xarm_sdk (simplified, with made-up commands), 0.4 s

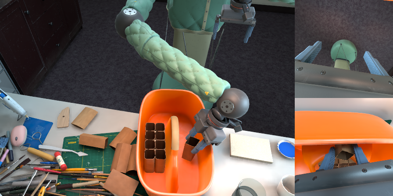R 980 41 108, 19 -41 -89, 90 43 -1, 44. L 580 134 287, 0 0 -100, 0 -100 0, 110. Camera 1423 -27 797, -66 -13 -74, -20 98 0
right.set_servo_cartesian([980.0, 41.0, 108.3, -179.5, 27.1, 115.5])
right.set_gripper_position(339)
left.set_servo_cartesian([579.5, 134.5, 286.6, 180.0, 0.1, 0.0])
left.set_gripper_position(850)

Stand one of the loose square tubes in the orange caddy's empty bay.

right.set_servo_cartesian([979.3, 39.8, 92.5, -179.6, 27.0, 115.5])
right.set_gripper_position(328)
left.set_servo_cartesian([579.4, 134.1, 286.4, 180.0, 0.1, 0.0])
